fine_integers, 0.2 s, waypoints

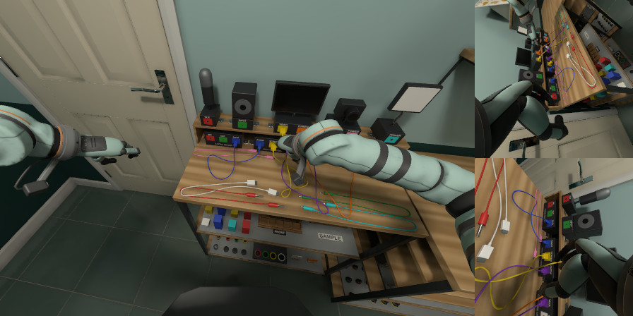R 498 -159 971, 26 -36 -90, 80 59 -1, 17, tips 14 19 91, 14 60 91, 6 36 62. L 437 291 1027, 40 17 -90, -37 93 0, 15, tips 14 -20 90, 14 -59 92, 5 -37 62. Base. Head 0 41. Camera 141 0 1366, 66 0 -75, 0 -100 0
49792,-15883,97076,12252,24331,-2899,1664,1415,1890,9063,1385,6014,9145,555,3614,6186,43690,29130,102739,-5129,26463,1213,1500,1413,-2021,9042,1417,-5890,9188,534,-3671,6221,0,0,0,2,7213

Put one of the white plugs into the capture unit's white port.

49857,-13695,95864,14022,23422,-3255,1675,1374,1910,9097,1372,5968,9139,554,3615,6197,43709,29181,102717,-5127,26465,1215,1543,1407,-2001,9042,1414,-5896,9183,535,-3693,6203,15,-6,2,6,7209
